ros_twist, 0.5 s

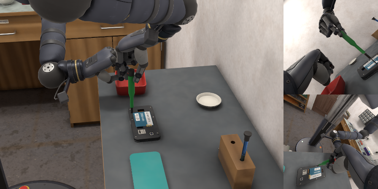R 430 -92 1021, -1 5 -100, -93 37 3, 1, tips 16 37 124, 16 61 125, 7 45 63, -10 43 56, -22 42 51. L 418 22 961, 83 26 -49, -51 2 -86, 0, tips 21 -44 81, 17 -48 124, 6 -44 74, -10 -40 66, -23 -38 60. Base. Camera 509 -868 1489, -6 83 -56, 100 7 -1

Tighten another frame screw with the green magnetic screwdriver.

right_twist: {linear: {x: 0.000, y: -0.001, z: 0.008}, angular: {x: 0.00, y: 0.00, z: 0.00}}
right_gripper: {position: 0.000}
right_thumb: {thumb_x: 0.000, thumb_y: 0.000, thumb_z: 0.000}
right_index: {index_x: 0.000, index_y: 0.000, index_z: 0.000}
right_middle: {middle_x: 0.000, middle_y: 0.000, middle_z: 0.000}
right_ring: {ring_x: 0.000, ring_y: 0.000, ring_z: 0.000}
right_little: {little_x: 0.000, little_y: 0.000, little_z: 0.000}
left_twist: {linear: {x: 0.000, y: 0.000, z: 0.000}, angular: {x: 0.00, y: 0.00, z: 0.00}}
left_gripper: {position: 0.000}
left_thumb: {thumb_x: 0.000, thumb_y: 0.000, thumb_z: 0.000}
left_index: {index_x: 0.000, index_y: 0.000, index_z: 0.000}
left_middle: {middle_x: 0.000, middle_y: 0.000, middle_z: 0.000}
left_ring: {ring_x: 0.000, ring_y: 0.000, ring_z: 0.000}
left_little: {little_x: 0.000, little_y: 0.000, little_z: 0.000}
cmd_vel: {linear: {x: 0.000, y: 0.000}, angular: {z: 0.000}}
